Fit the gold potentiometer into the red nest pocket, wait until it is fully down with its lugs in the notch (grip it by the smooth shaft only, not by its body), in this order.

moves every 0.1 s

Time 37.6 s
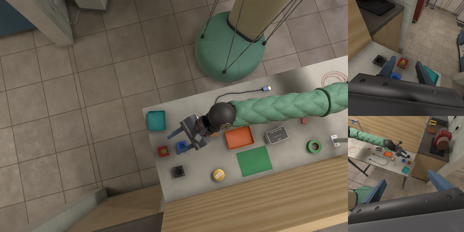C582 R450622349538561431428473436110e441666485 L500712253429557458449500586054e663687301

L503495501
hold
hold
hold
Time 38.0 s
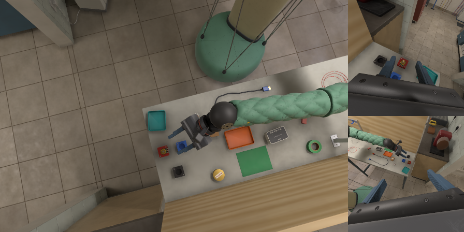C582 R450622348538561431428473436110e441666485 L500711253429557458449500586054e664687301

hold
hold
hold
hold
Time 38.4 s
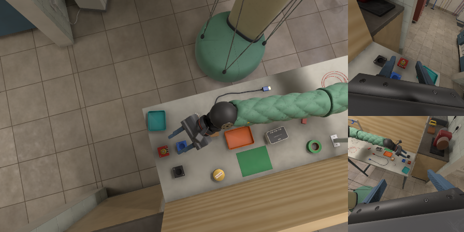C582 R450622349538561431428473436110e441666485 L500711253429557458449500586054e664687301

hold
hold
hold
hold
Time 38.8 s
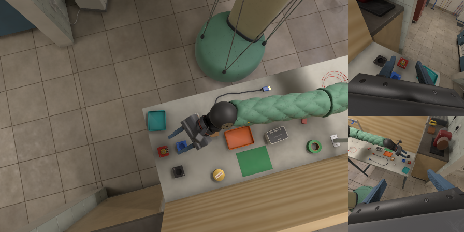C582 R450622349538561431428473436110e441666485 L500712253429557458449500586054e664687301

hold
hold
hold
hold
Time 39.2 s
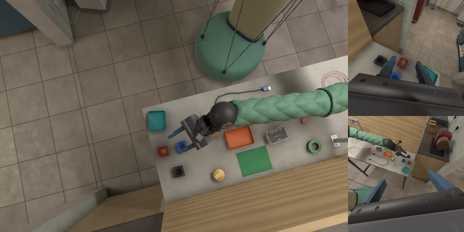C582 R450622349538561431428473436110e441666485 L500711253429557458449500586054e664687301

done
